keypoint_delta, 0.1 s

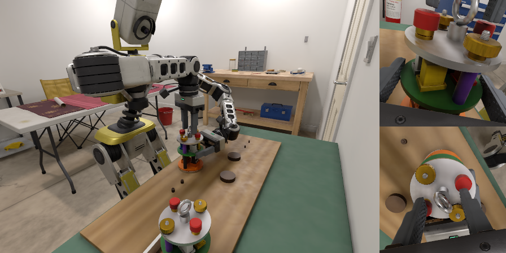R -6 254 639, 0 100 0, -57 0 82, 44. L -4 339 640, -83 9 -56, -56 -1 83, 94. Base. Camera 424, -1 36 93, 100 2 0

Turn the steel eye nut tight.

R500500501501500500499500498 L500499500506501492494499508 B500500500
